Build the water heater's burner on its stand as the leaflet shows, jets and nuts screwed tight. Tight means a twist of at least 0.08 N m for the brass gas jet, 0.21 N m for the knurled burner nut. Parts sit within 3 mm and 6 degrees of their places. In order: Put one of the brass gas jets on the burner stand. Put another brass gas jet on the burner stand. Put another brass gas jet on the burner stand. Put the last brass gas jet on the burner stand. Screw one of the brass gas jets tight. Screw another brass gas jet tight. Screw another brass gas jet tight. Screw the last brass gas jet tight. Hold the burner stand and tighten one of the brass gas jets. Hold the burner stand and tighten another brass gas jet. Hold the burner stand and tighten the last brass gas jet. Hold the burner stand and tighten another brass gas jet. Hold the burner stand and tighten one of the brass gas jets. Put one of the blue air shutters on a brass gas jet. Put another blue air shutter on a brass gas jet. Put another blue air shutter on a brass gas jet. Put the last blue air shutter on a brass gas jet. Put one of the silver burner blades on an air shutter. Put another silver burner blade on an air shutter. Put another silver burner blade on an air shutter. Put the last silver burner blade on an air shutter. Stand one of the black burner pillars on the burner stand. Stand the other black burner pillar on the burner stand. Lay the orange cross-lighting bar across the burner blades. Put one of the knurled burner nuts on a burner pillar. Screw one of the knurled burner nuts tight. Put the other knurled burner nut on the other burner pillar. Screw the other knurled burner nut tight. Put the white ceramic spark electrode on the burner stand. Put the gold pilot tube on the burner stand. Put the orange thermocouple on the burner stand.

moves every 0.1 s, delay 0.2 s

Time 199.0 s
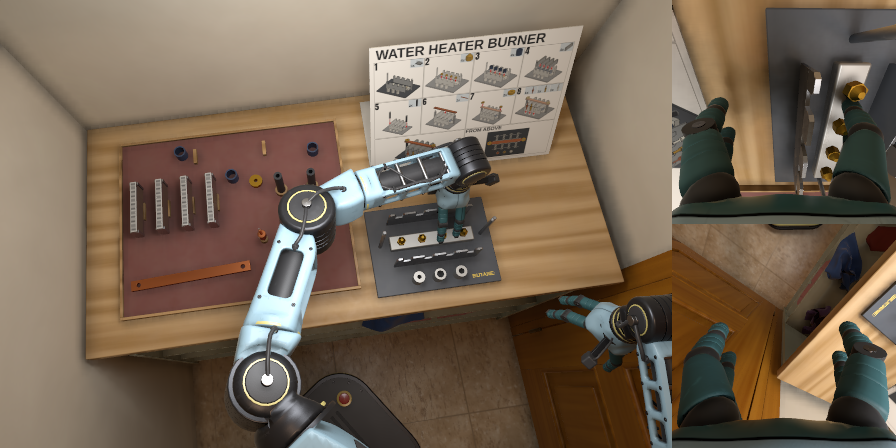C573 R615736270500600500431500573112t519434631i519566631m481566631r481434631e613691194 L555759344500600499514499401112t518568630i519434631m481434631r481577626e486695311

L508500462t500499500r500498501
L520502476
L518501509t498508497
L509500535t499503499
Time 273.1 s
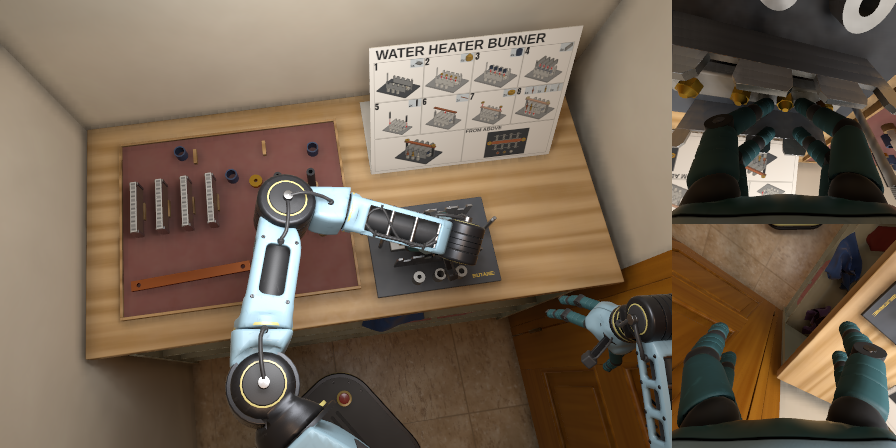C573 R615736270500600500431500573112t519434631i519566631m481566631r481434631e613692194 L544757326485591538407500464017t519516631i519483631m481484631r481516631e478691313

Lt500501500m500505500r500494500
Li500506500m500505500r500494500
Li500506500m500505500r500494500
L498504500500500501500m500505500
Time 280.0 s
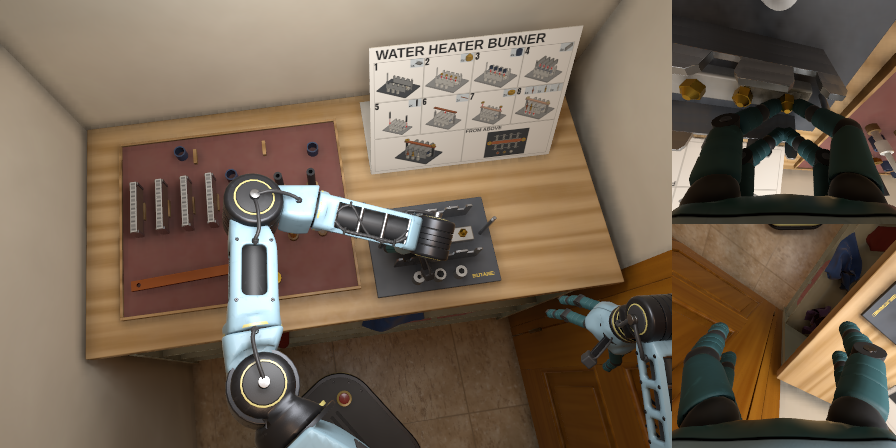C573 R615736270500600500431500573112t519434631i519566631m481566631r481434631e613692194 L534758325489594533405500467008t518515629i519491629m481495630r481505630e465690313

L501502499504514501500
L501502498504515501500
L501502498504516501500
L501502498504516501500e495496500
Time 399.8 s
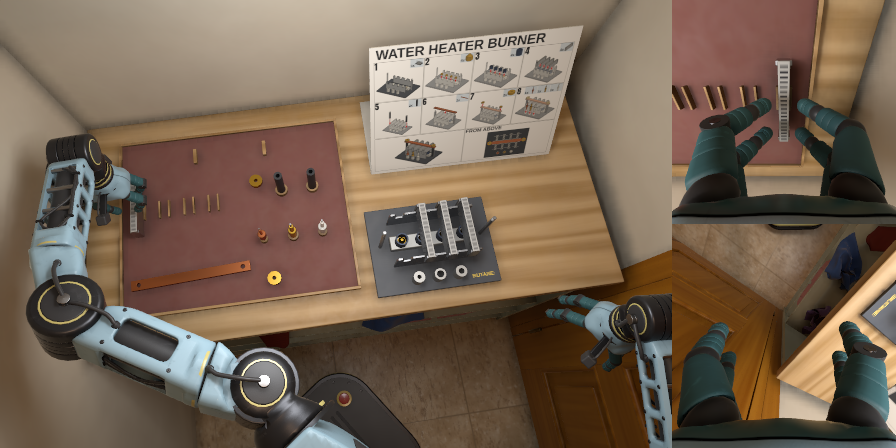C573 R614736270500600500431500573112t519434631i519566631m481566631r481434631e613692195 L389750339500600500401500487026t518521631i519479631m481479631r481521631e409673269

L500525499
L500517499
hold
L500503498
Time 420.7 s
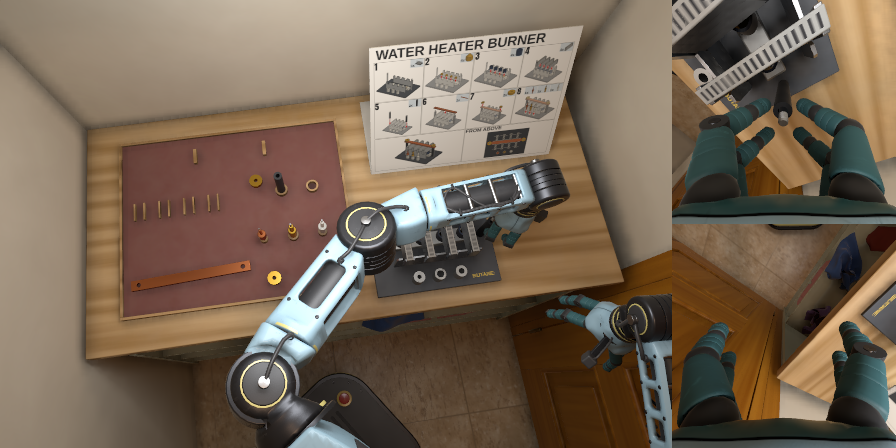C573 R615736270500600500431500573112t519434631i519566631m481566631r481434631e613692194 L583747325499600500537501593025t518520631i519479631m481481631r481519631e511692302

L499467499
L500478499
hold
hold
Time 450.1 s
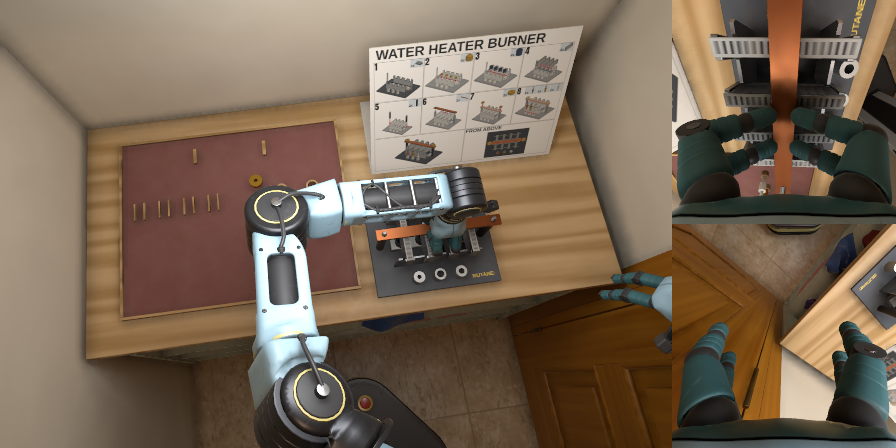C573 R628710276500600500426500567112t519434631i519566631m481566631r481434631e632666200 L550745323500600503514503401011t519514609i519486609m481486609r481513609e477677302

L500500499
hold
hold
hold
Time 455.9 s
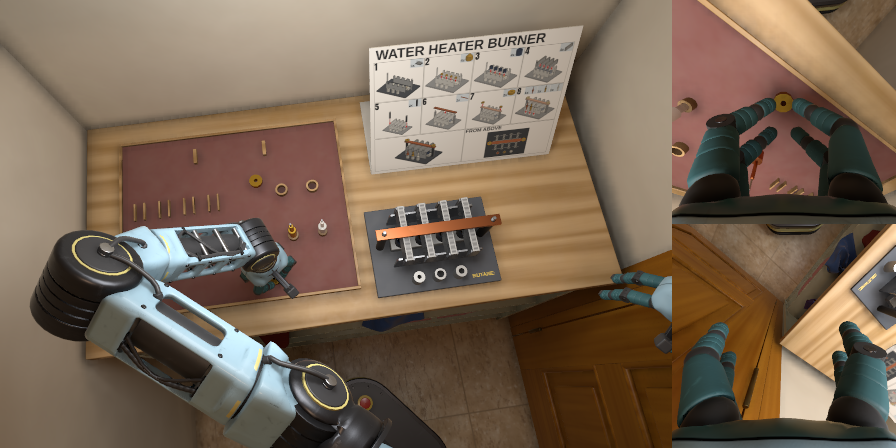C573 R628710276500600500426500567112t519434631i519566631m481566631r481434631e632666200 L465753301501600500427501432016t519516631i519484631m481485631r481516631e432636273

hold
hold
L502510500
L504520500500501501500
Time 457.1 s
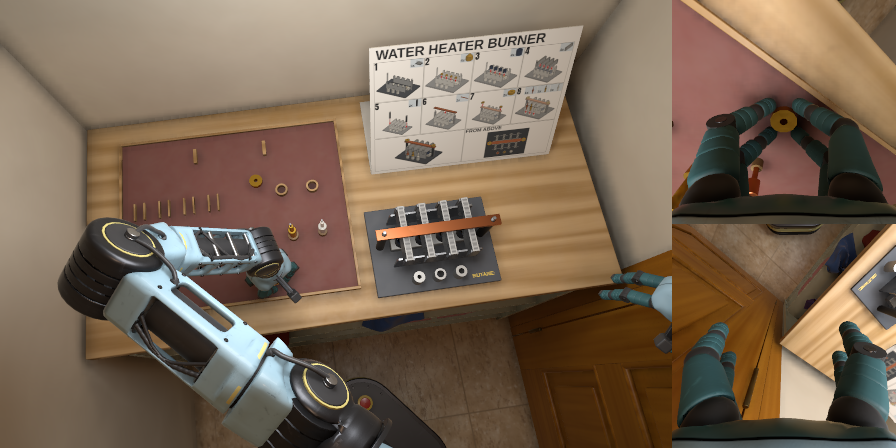C573 R628710276500600500426500567112t519434631i519566631m481566631r481434631e632666200 L466764301500600500426500433014t519515631i519485631m481485631r481515631e434644279

Lt500497499i500504499m500504499r500496499
Lt500497498i500505498m500505498r500495498
Lt500496498i500505498m500506498r500494498
Lm500505498
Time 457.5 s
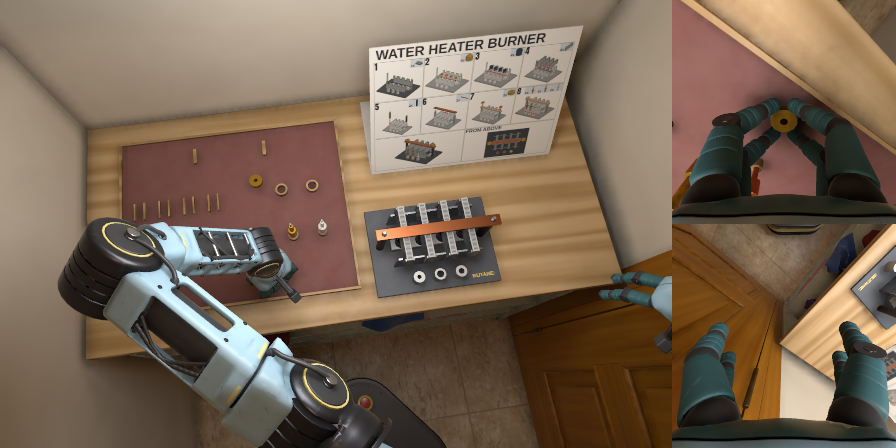C573 R628710276500600500426500567112t519434631i519566631m481566631r481434631e632666200 L466764301500600500426500433005t519511631i519489631m481489631r481511631e434644279

hold
hold
L502482500
L506463501
L519444504i500505498m500505498e490472476
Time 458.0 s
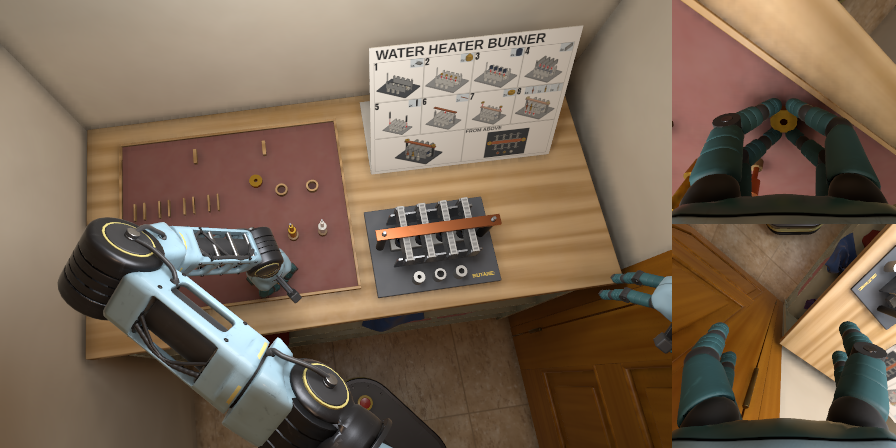C573 R628710276500600500426500567112t519434631i519566631m481566631r481434631e632666200 L466764301500600500426500433003t519509630i519490631m481490631r481509631e434644279

L535436506t500497499r500495498
L554439510500501500500i500506498m500506498
L568449512
L579462515500502500500t500497499i500505498
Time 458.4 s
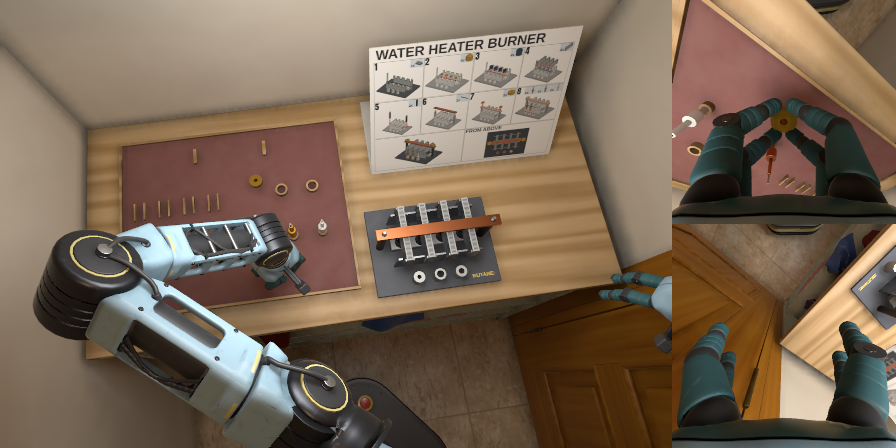C573 R628710276500600500426500567112t519434631i519566631m481566631r481434631e632666200 L473747303500600500426500433003t519509630i519490630m481490631r481509631e432636273

L586473517
L589481518500502499500
L591487518
L591490517
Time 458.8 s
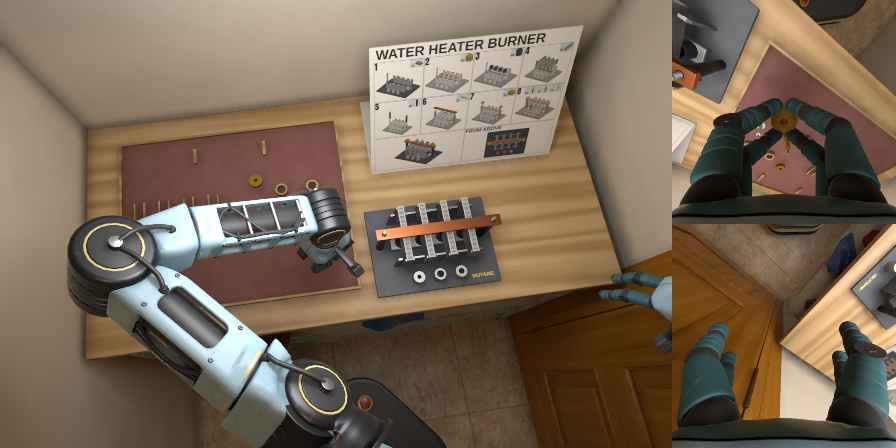C573 R628710276500600500426500567112t519434631i519566631m481566631r481434631e632666200 L501734310499600500424499434002t519509630i519491630m481491631r481509631e437647284

L591491517501501499500
L591491517501502499500e577547536
L591491517
L591492517501502499500
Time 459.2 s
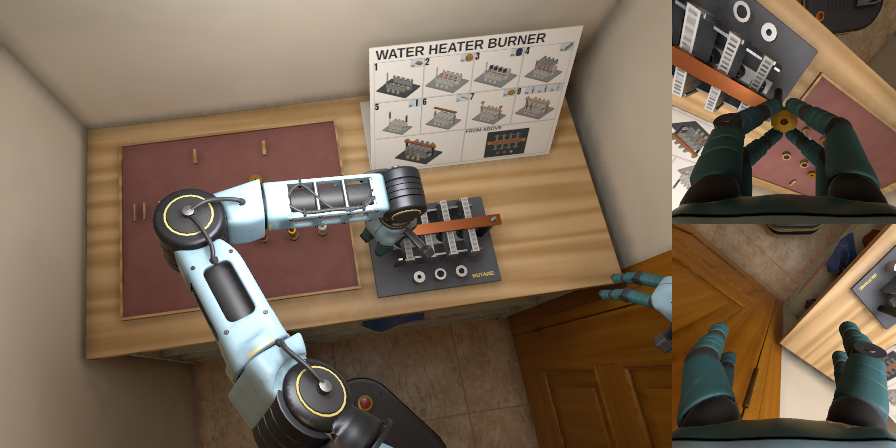C573 R628710276500600500426500567112t519434631i519566631m481566631r481434631e632666200 L527731316500600499424499435002t519509630i519491630m481491631r481509631e451662295

L591495517
L587499516501502499500
L581504515
L565512512502502499500
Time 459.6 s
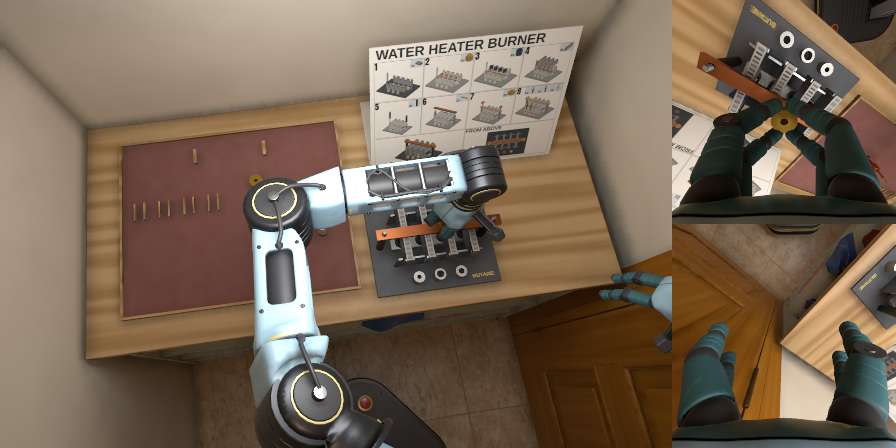C573 R628710276500600500426500567112t519434631i519566631m481566631r481434631e632666200 L556729322500600499423499436002t519509630i519491630m481491631r481509631e478673304

L547518508
L526516505
L511510502
hold
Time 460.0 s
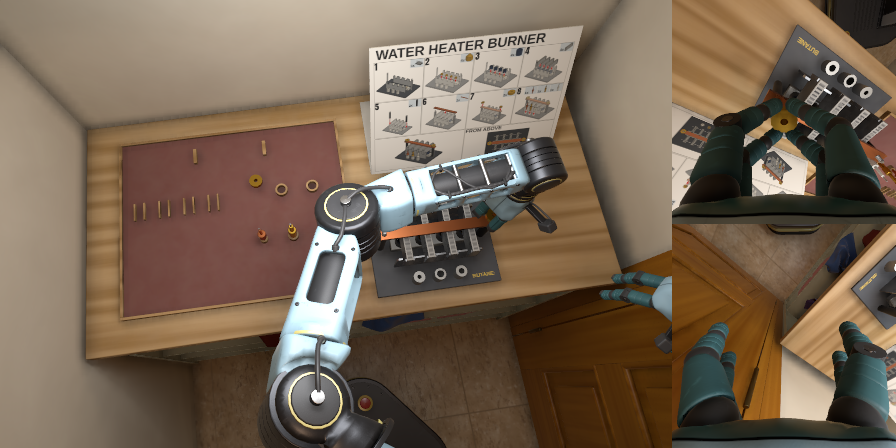C573 R628710276500600500426500567112t519434631i519566631m481566631r481434631e632666200 L578733326499600499422499438002t519509630i519491630m481491630r481509631e506676302

hold
hold
hold
L500506500
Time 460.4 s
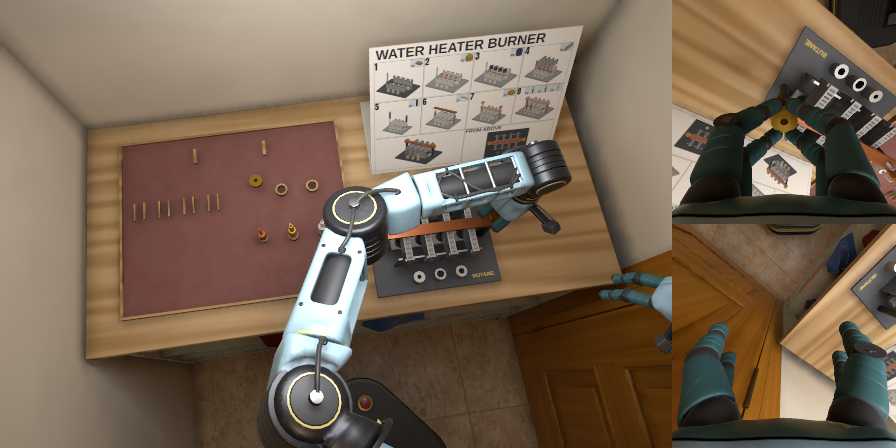C573 R628710276500600500426500567112t519434631i519566631m481566631r481434631e632666200 L579734327500600500421500438002t519509630i519491630m481491630r481509631e506676302

L500510500500500501500
L500513500
L499512500
L499509500500500500500
hold
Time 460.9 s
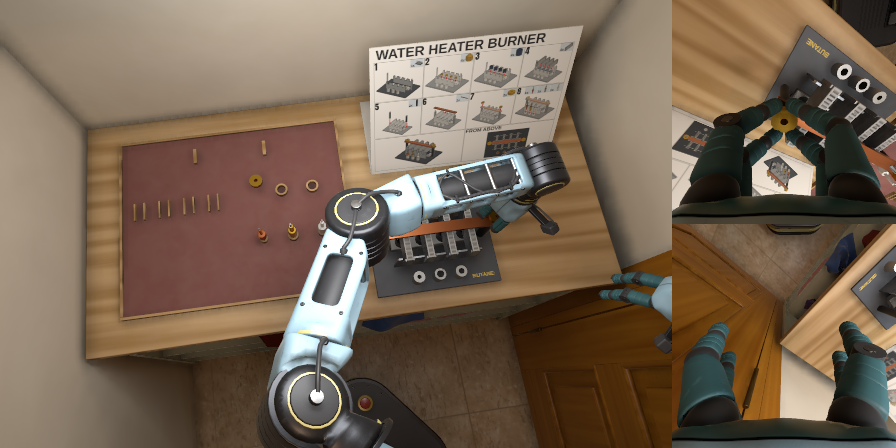C573 R628710276500600500426500567112t519434631i519566631m481566631r481434631e632666200 L579737327499600500421500438002t519509630i519491630m481491630r481509631e507677301

hold
hold
L499501499500519500500
L499501499501539499500
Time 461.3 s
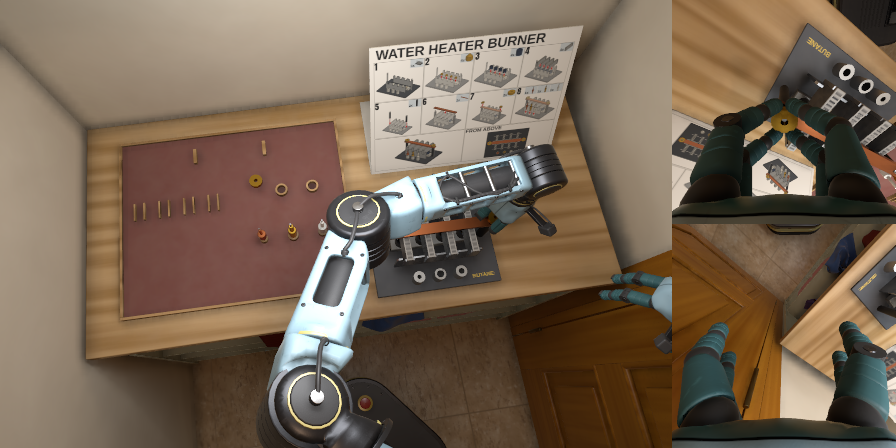C573 R628710276500600500426500567112t519434631i519566631m481566631r481434631e632666200 L579738327500600500421500438002t519509630i519491630m481491630r481509631e507678301

L499501499501555499500e498493504
L499501499500560499500
L499501499500562500500
L499501499500562500500
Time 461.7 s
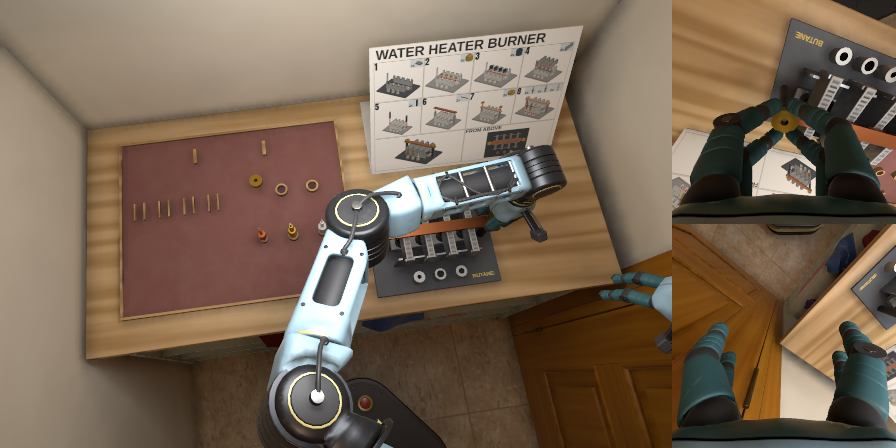C573 R628710276500600500426500567112t519434631i519566631m481566631r481434631e632666200 L579738327500600501403501474002t519509630i519491630m481492630r481510631e506676302

L499501499500562500500
L499501500500559500500m500504498
L499501500500543501500t499502500i500500499m500499499r500500499
Lt499511501i500490501m500489501r500509500
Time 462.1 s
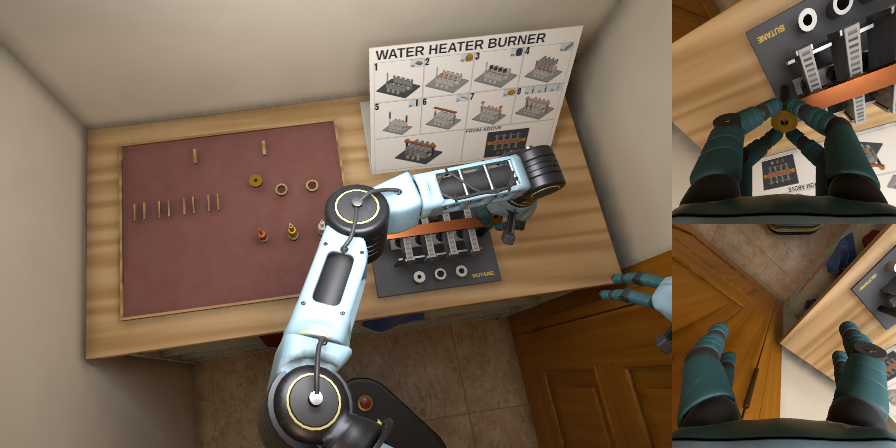C573 R628710276500600500426500567112t519434631i519566631m481566631r481434631e632666200 L579738327501600500409501542002t519509630i519491630m481492630r481510631e506675302

Lt499516501i500485501m500484501r500516501
Lt500515501i500485501m500484501r500515501
Lt500508500i500491500m500490500
hold
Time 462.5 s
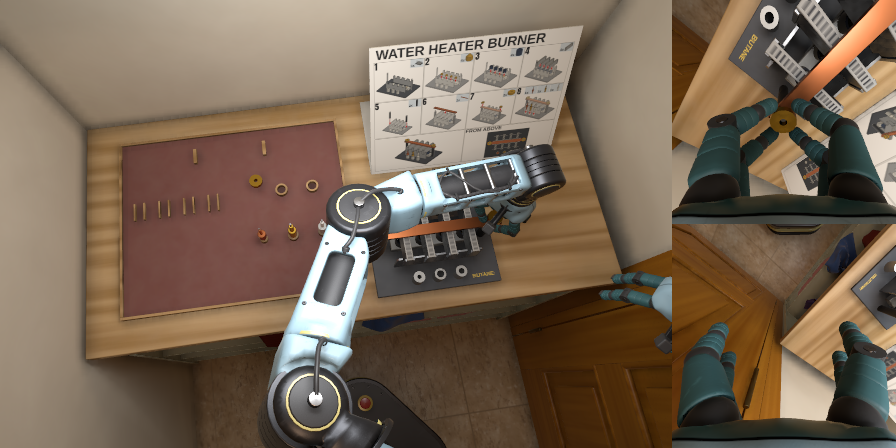C573 R628710276500600500426500567112t519434631i519566631m481566631r481434631e632666200 L579738327500600500425500566024t518521631i519480631m481481631r481520631e507675302

Lm500499500
L499501501
L498502513
L494504522
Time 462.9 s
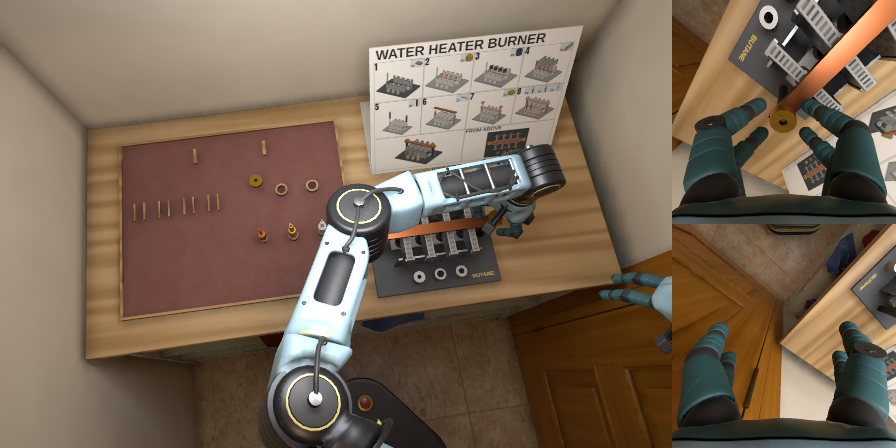C573 R628710276500600500426500567112t519434631i519566631m481566631r481434631e632666200 L579738327500600500425500566036t518526631i519474631m481474631r481526631e507675302

L484503511
L475502489
L477502471i500508499e466502507
L489502461i500508499e478503503
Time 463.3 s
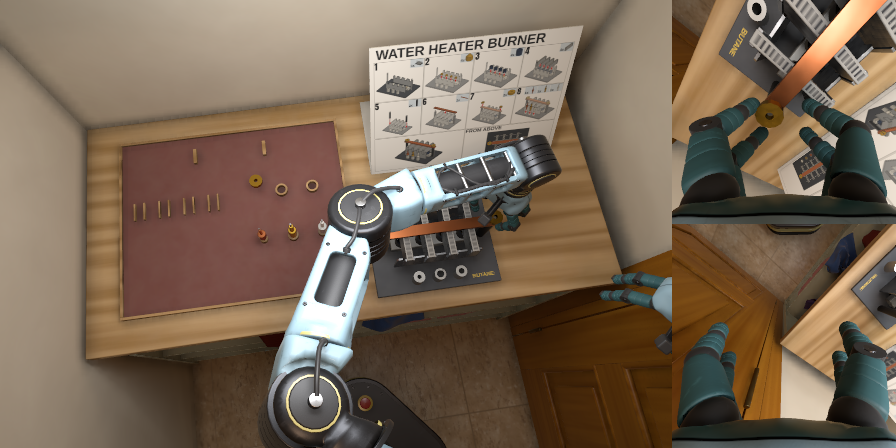C573 R628710275500600500426500567112t519434631i519566631m481566631r481434631e632666200 L575739330500600500425500566042t518526631i519468632m481474631r481526631e504675303

L506502466500501500500i500503500m500508499e502500500
L525500480m500509499e525501494
L538501504i500499500m500503499e543498490
L540501524
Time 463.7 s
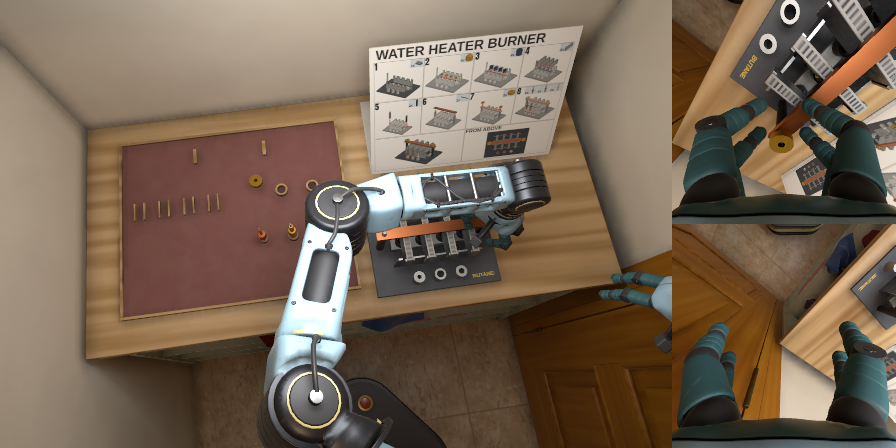C573 R627710276500600500426500567112t519434631i519566631m481566631r481434631e632666200 L574739321501600501425500567035t518526631i519475631m481473631r481526631e499675304

L529501536m500499500r500491499
L511500538r500490498
L491501531t499493499r500497499
L473501516t499493499
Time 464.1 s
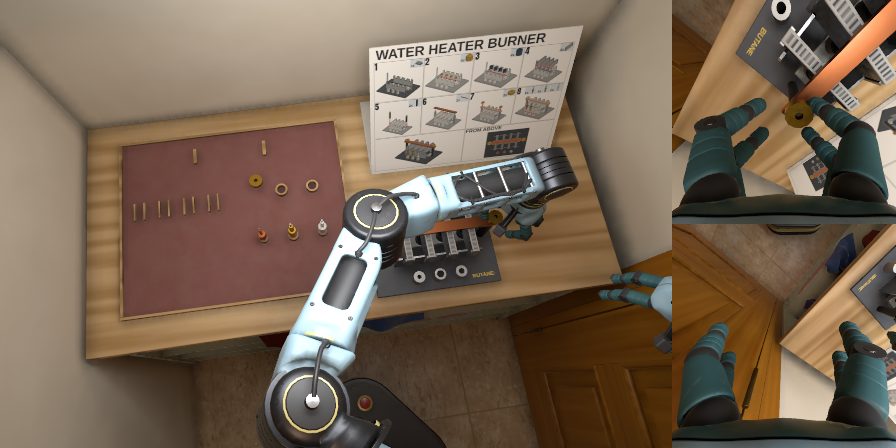C573 R627710275500600500426500567112t519434631i519566631m481566631r481434631e632666200 L584739330500600499425501566041t519531632i519474631m481474631r481526631e515674300

L460500494501500500500t500498500
L459499475
L469500462t500501500i500509499
L487501459i500511499
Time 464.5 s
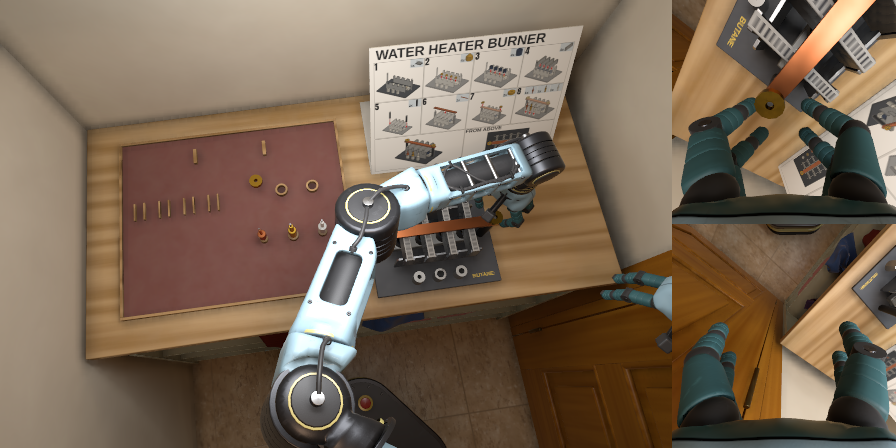C573 R628710275500600500426500567112t519434631i519566631m481566631r481434631e632666200 L576739331501600501425500567044t519525631i519465632m481474631r481526631e504675303

L507502466i500504500m500508499
L526501481i500501500m500509499
L538501504i500499500m500503499
L539501523m500501500
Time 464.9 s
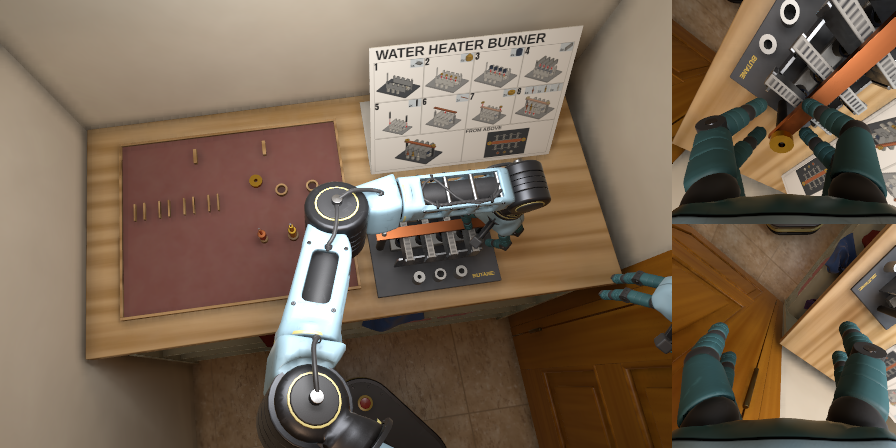C573 R627710276500600500426500567112t519434631i519566631m481566631r481434631e632666200 L575739320501600501425500567035t519526631i519475631m481473631r481526631e501676303

L529500536
L511500539m500499500r500490499
L492500532t499494500r500497500
L473501517t499493499e473497511
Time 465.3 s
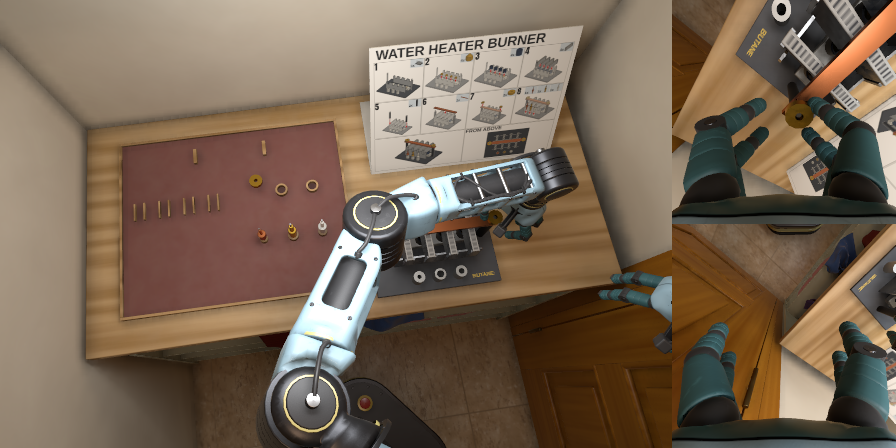C573 R627710275500600500426500567112t519434631i519566631m481566631r481434631e632666200 L584739330500600499425500566041t519531631i519474631m481474631r481527631e515674299

L461500494t500498500
L459500474
L469501461t500501500i500509499
L486501459i500511499
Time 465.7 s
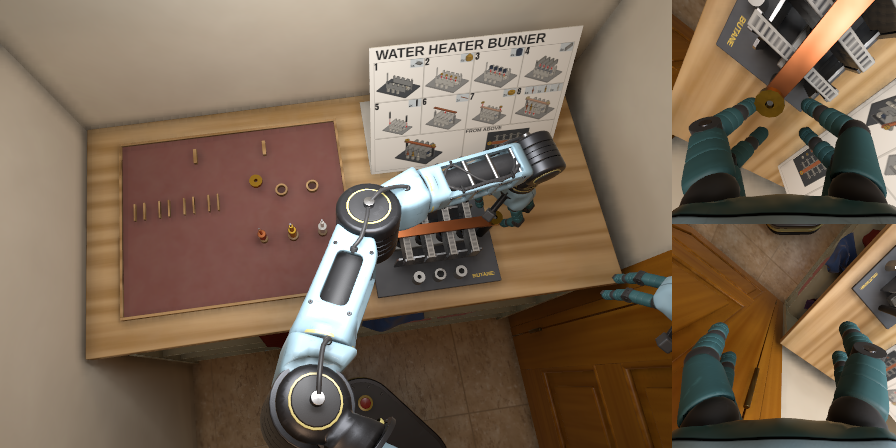C573 R628710275500600500426500567112t519434631i519566631m481566631r481434631e632666200 L576739331501600501425500567044t519525631i519465632m481474631r481526631e505674303

L507502467i500504499m500508499
L526500482i500501500m500509499
L538501504i500499500m500503500
L540501523
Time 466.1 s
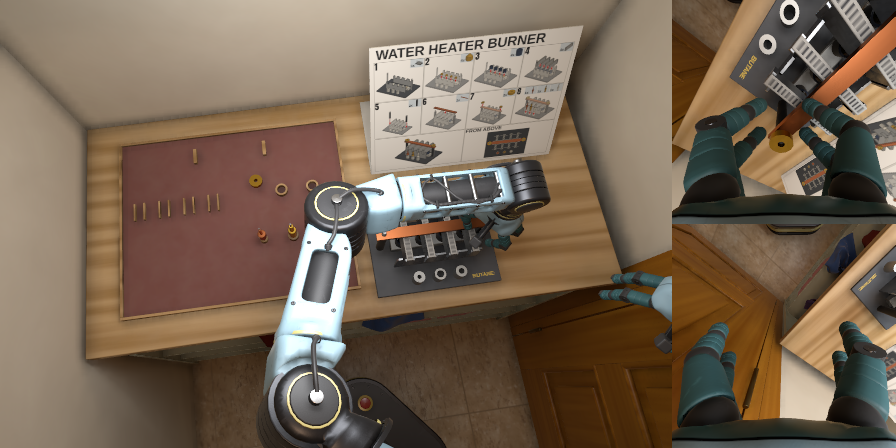C573 R627710276500600500426500567112t519434631i519566631m481566631r481434631e632666200 L575739321501600501425500567035t519526631i519475631m481473631r481526631e501676303

L529501535
L511500539r500491499
L492500532r500497500
L474501517t499493499r500499500
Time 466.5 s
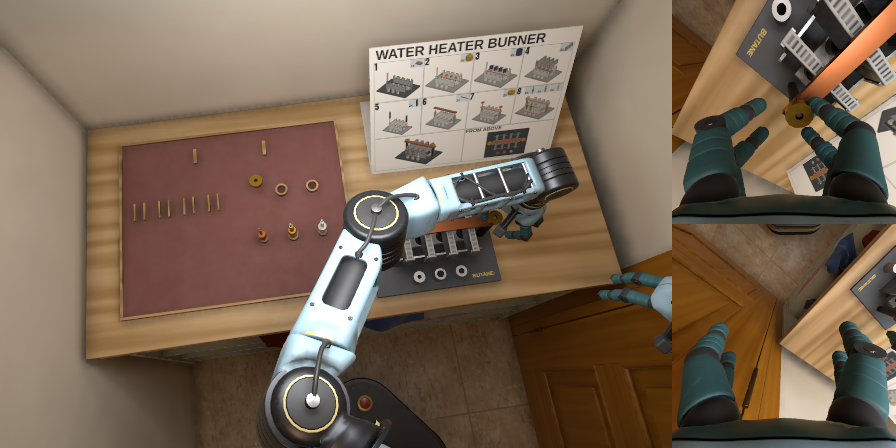C573 R627710275500600500426500567112t519434631i519566631m481566631r481434631e632666200 L584739328499600499425500566042t520533632i519474631m481474631r481527631e513675300

L461500494t500498500e450502517
L458499475
L468501462i500508499
L486501459i500511499
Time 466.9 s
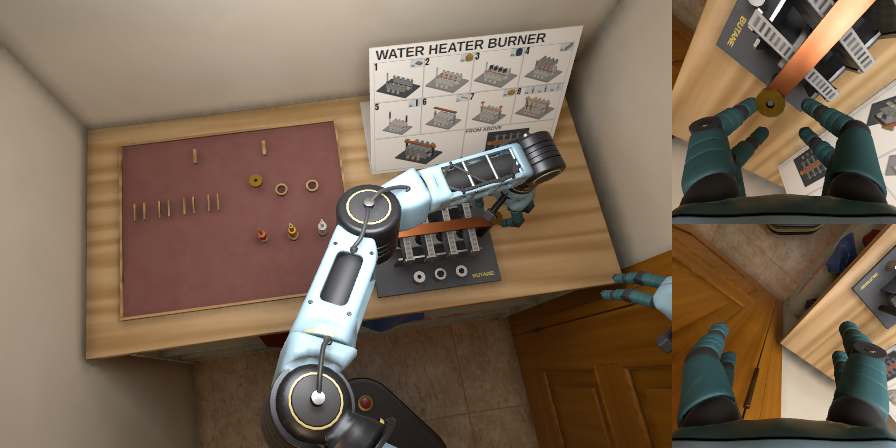C573 R628710275500600500426500567112t519434631i519566631m481566631r481434631e632666200 L576739331501600501425500567044t519526631i519465632m481474631r481526631e505674303

L507502466i500504500
L526500481i500501500m500509499
L538501504m500503499
L537501521
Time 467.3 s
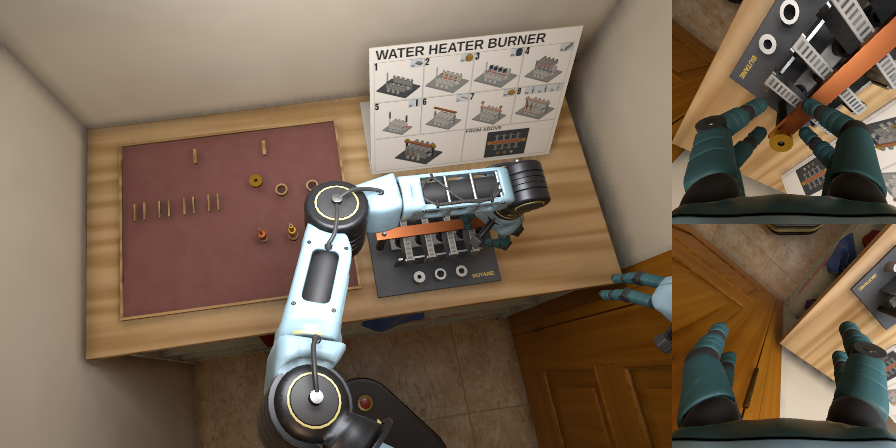C573 R627710276500600500426500567112t519434631i519566631m481566631r481434631e632666200 L574739321501600501425500567035t519526631i519475631m481473631r481526631e499676304

L516501522m500499500
L491500514r500490498
L483500508r500497499
Lt499497500
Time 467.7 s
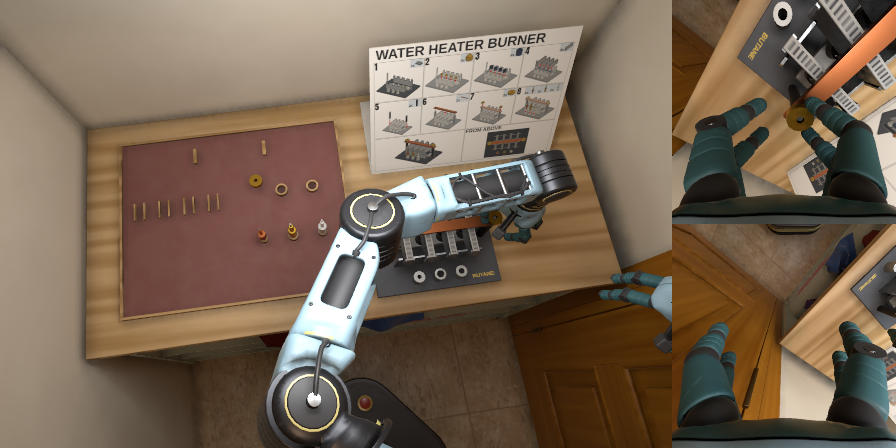C573 R628710276500600500426500567112t519434631i519566631m481566631r481434631e632666200 L582739326499600499425500566038t520529631i519474631m481475631r481527631e511675301

Lt499499500
hold
Lt500501500
hold
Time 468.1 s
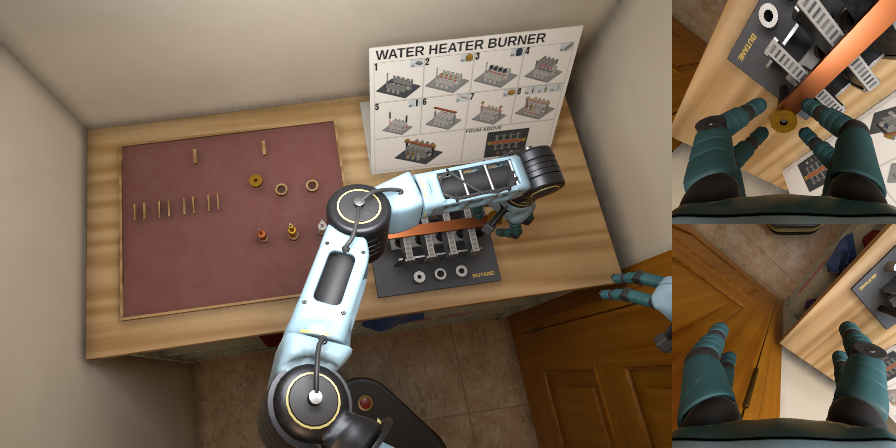C573 R628710276500600500426500567112t519434631i519566631m481566631r481434631e632666200 L579739327500600500425500567035t518525631i519474631m481474631r481525631e507675302

L498501507
L496500521
L489500519
L478500500
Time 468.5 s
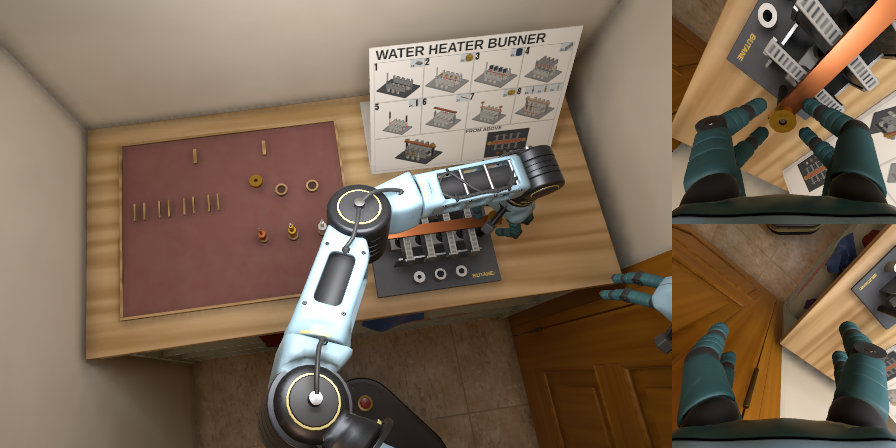C573 R628710276500600500426500567112t519434631i519566631m481566631r481434631e632666200 L578739329500600500425500567035t519526631i519474631m481474631r481525631e507675302

L475501479e466501507
L482501464i500510499e471501505
L498502461i500505499
L516500472i500501500m500509499
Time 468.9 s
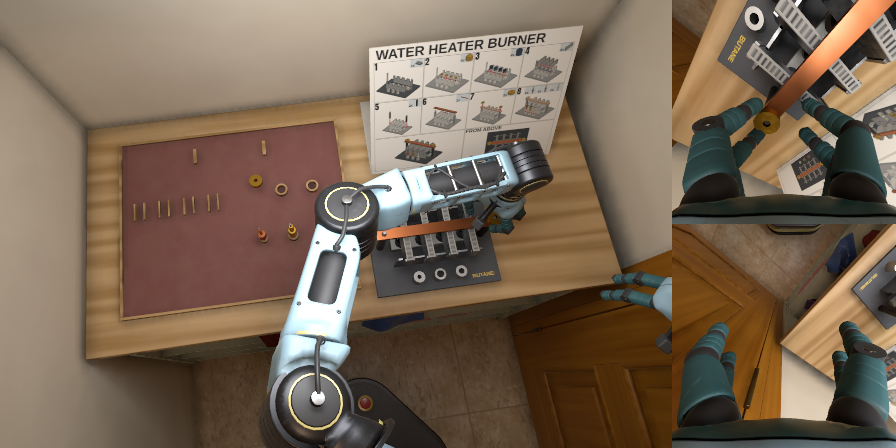C573 R628710276500600500426500567112t519434631i519566631m481566631r481434631e632666200 L574739328501600501425500567038t519526631i519472631m481467632r481525631e502675303

L532501492
L540501515m500502500
L536501530r500496500
L522501538r500490500
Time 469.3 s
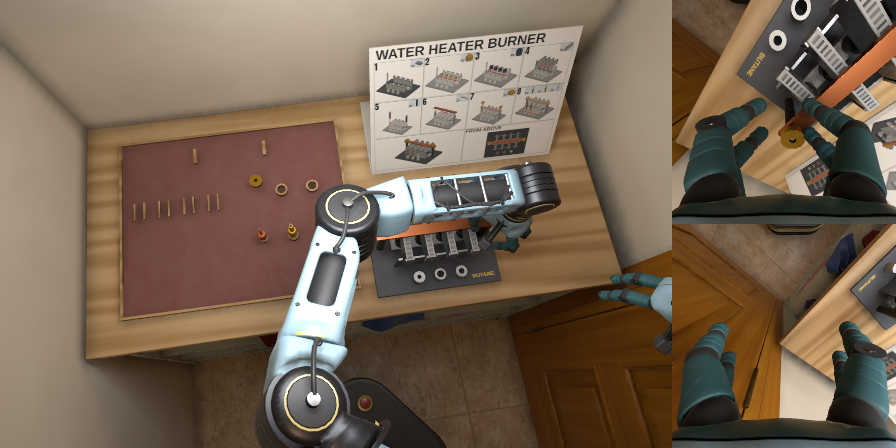C573 R627710276500600500426500567112t519434631i519566631m481566631r481434631e632666200 L580739322500600500425500566036t519526631i519474631m481474631r481535632e507675302

L501500536t499498500r500495500
L482501525t499492499r500498500
L466500506t499495499
L458499484t500499500
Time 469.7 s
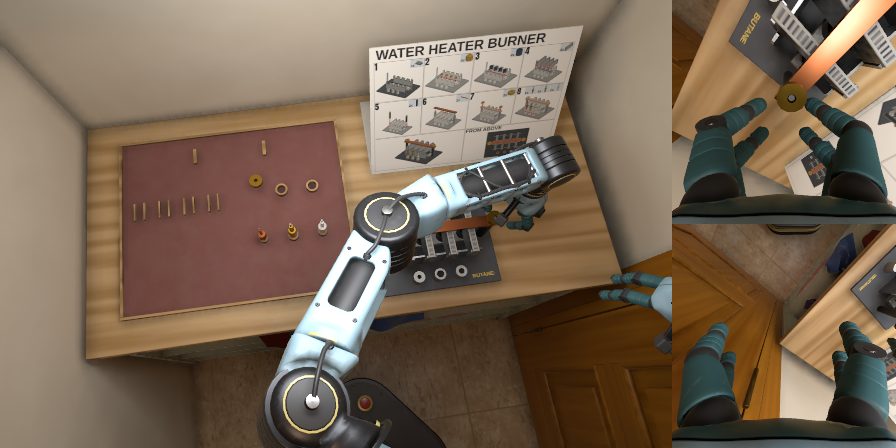C573 R628710276500600500426500567112t519434631i519566631m481566631r481434631e632666200 L584739332500600499425500567037t519528631i519474631m481474631r481526631e517674299

L463500467e450503512
L476501459t500501500i500511498
L497502461
L517501473i500502500m500509499
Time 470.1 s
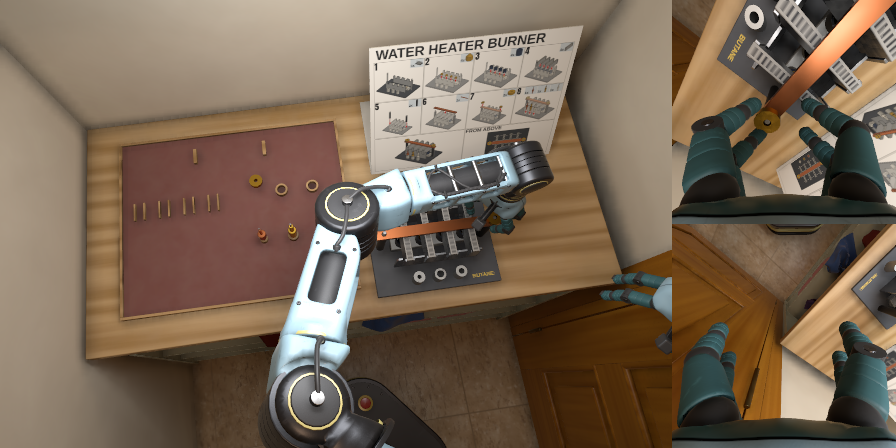C573 R628710276500600500426500567112t519434631i519566631m481566631r481434631e632666200 L574739326501600501425500566037t519526631i519472631m481466632r481526631e500675304

L533500493
L541501515m500501499
L535501530
L521501538r500490499
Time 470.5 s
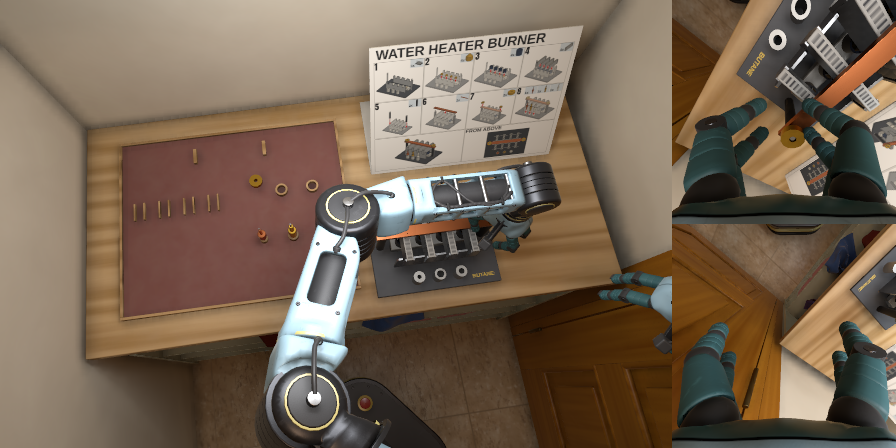C573 R627710276500600500426500567112t519434631i519566631m481566631r481434631e632666200 L580739322500600500425500566035t519526631i519474631m481475631r481535632e507675302

L501499536r500495499
L483501525t499492499r500499499
L466500506t499496500
L458500484t500499500r500501500
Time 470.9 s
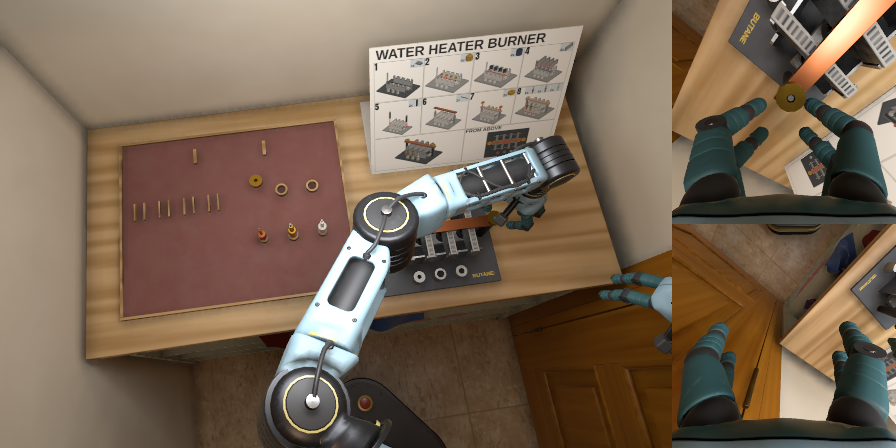C573 R628710276500600500426500567112t519434631i519566631m481566631r481434631e632666200 L584739332500600499425500567037t519527631i519474631m481474631r481525631e516674299

L462500467i500503499e450503513
L476501459t500501500i500511498
L498502461m500502500
L517501472i500502500m500510499
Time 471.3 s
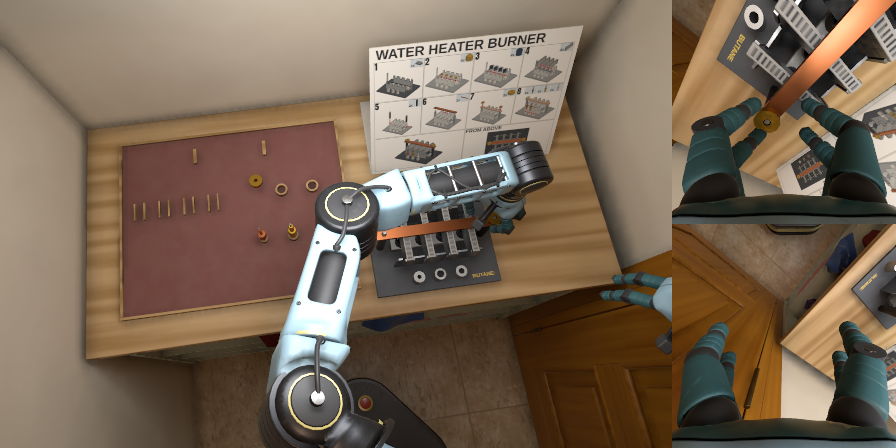C573 R628710276500600500426500567112t519434631i519566631m481566631r481434631e632666200 L573739326501600501425500566037t519526631i519472631m481466632r481526631e500675304

L533500492m500505500
L541501515m500502500
L535500531
L522500539m500499500r500489499
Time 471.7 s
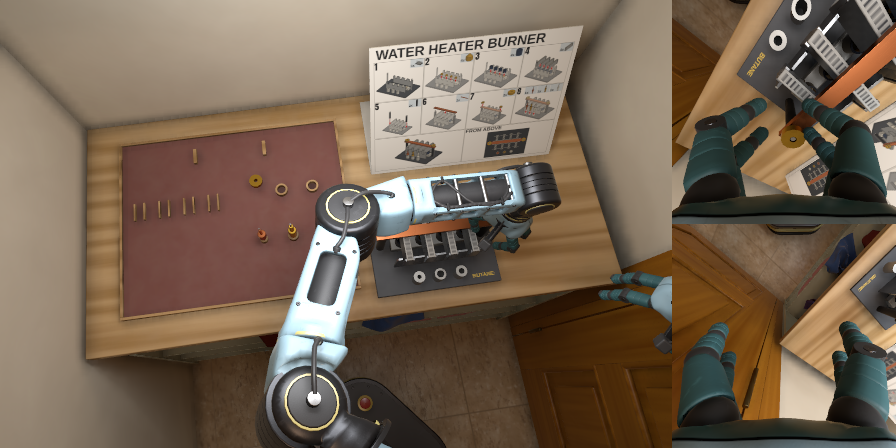C573 R627710276500600500426500567112t519434631i519566631m481566631r481434631e632666200 L580739322500600500425500566035t518526631i519474631m481475631r481535632e507675302

L501499537r500494499
L484501528t497494499r500498500
L468502507t499496499
L458500484t500499500
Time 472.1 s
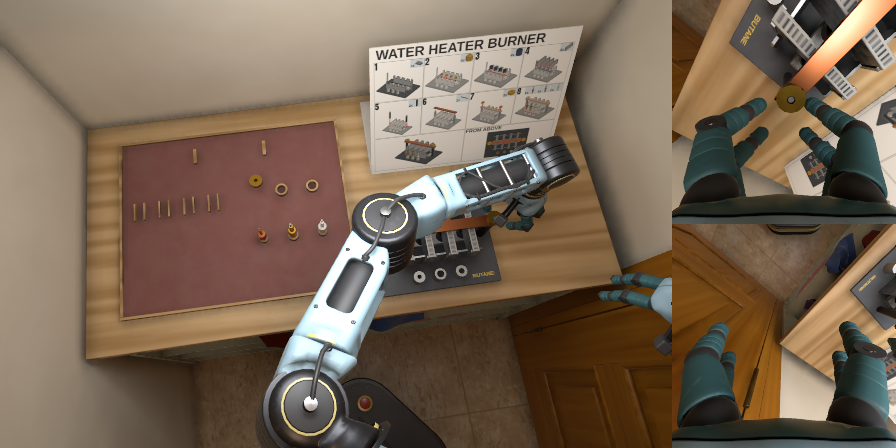C573 R628710276500600500426500567112t519434631i519566631m481566631r481434631e632666200 L583739333500600499425500566036t519527631i519474631m481474631r481526631e515674300

L462500467
L475500459i500511498e465502507
L498502461m500502500
L517501472i500502500m500510499
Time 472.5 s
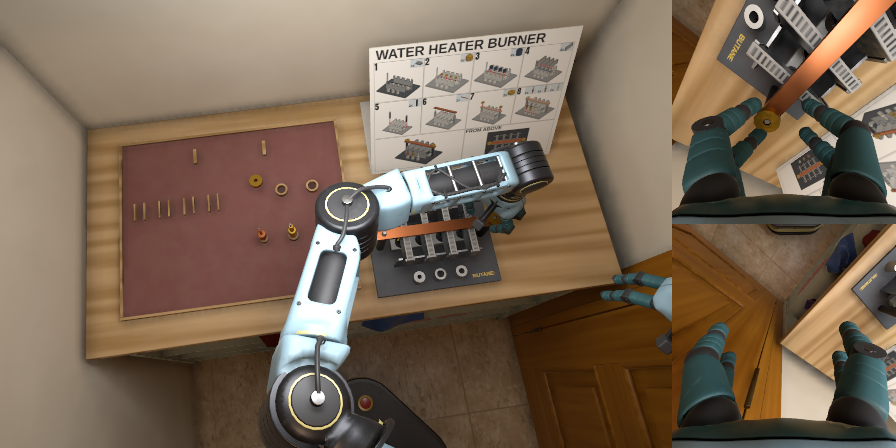C573 R628710275500600500426500567112t519434631i519566631m481566631r481434631e632666200 L574739328501600501425500566039t518526631i519471632m481467632r481526631e502675303

L533500492m500505499
L540501514i500499500
L529500523m500499500
L503500518m500499500r500489498
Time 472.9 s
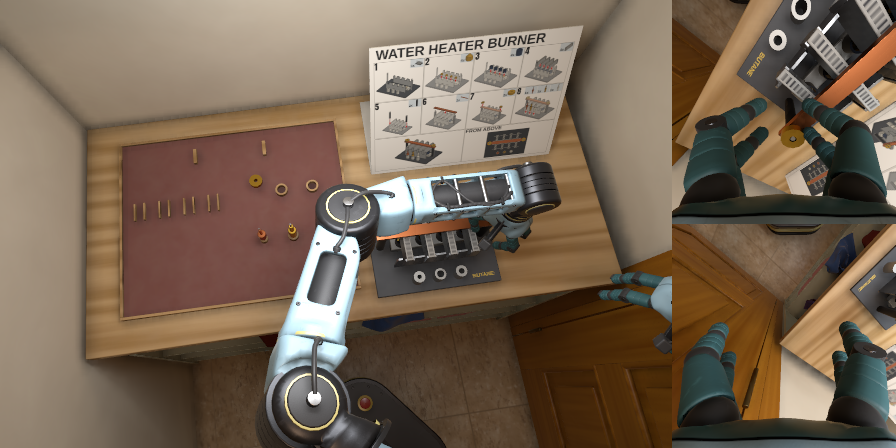C573 R627710276500600500426500567112t519434631i519566631m481566631r481434631e632666200 L580739322500600500425500566035t519526631i519474631m481475631r481535632e507675302

L485499511r500494499
L484501508r500498500
hold
Lr500501500
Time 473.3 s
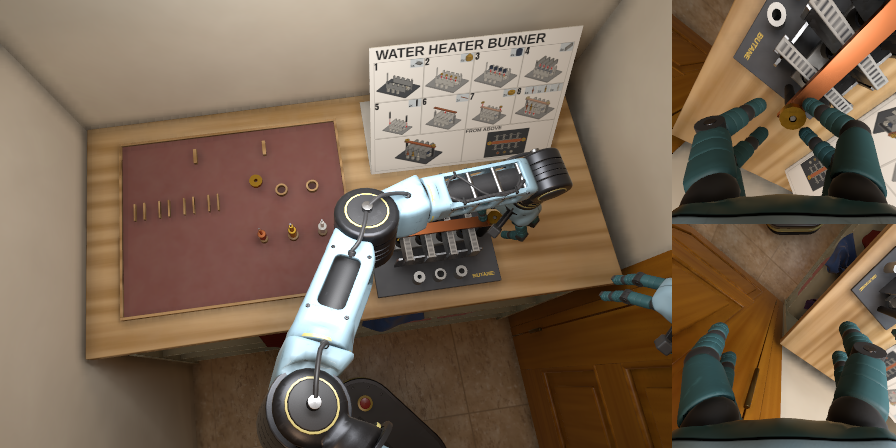C573 R628710276500600500426500567112t519434631i519566631m481566631r481434631e632666200 L580739327500600500425500566036t519526631i519474631m481474631r481525631e508675302

hold
hold
L505500506504500496500
L509499511507500493500
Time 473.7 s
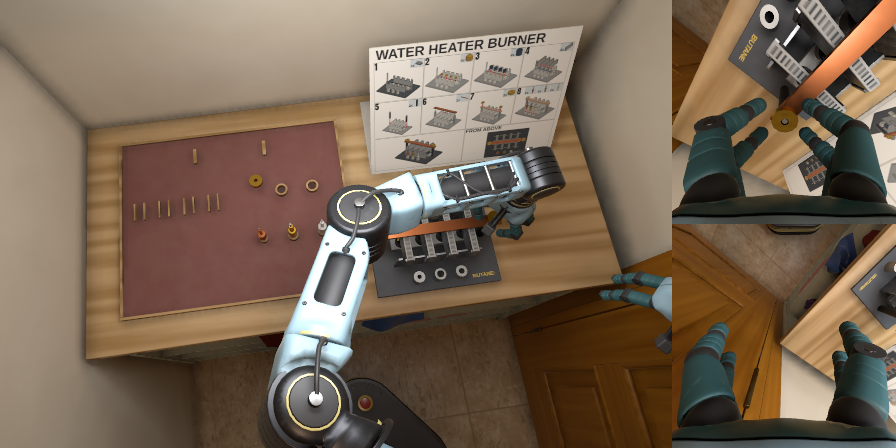C573 R628710275500600500426500567112t519434631i519566631m481566631r481434631e632666200 L579739327500600500425500567036t519526631i519474631m481474631r481526631e507675302

L509499511507500493500
L505499506505500495500
hold
hold
